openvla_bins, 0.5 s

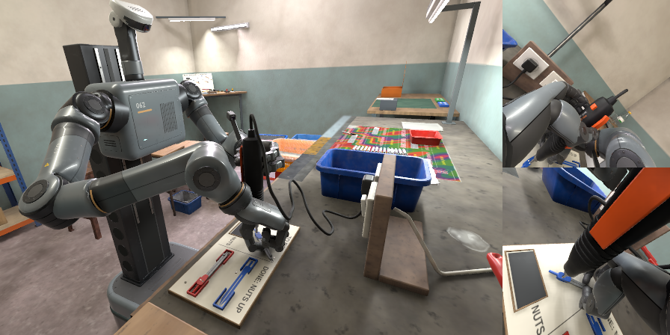R 34 172 534, 3 93 36, 99 -7 10, 0, tips 17 34 108, 24 53 109, 6 45 63, -13 39 58. L 3 -11 521, -30 36 -88, -95 -3 31, 37, tips 18 -20 124, 26 -74 125, 6 -74 124, -13 -37 60. Base. Camera 370, -5 -93 -37

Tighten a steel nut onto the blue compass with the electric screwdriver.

128 128 128 128 128 128 0 128 128 128 128 128 128 128 128 128 128 128 128 128 128 128 128 128 128 60 128 128 128 128 128 128 128 128 128 128 128 128 128 128 128
